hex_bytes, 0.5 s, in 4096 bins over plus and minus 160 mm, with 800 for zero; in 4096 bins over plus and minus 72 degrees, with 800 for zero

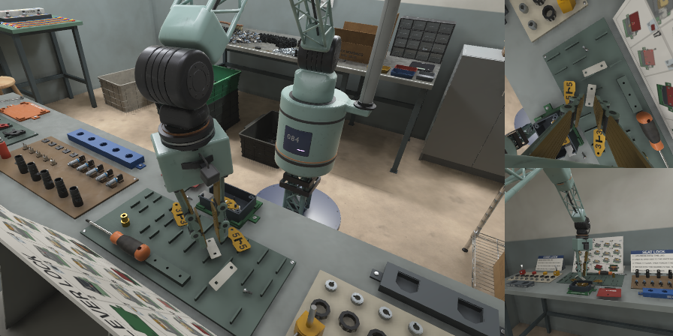R -67 484 466, 11 99 5, -91 12 -39, 27. Base. Camera 1386, 3 56 83, 100 -5 0

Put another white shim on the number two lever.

7FC8228D08047FE800D94800800800
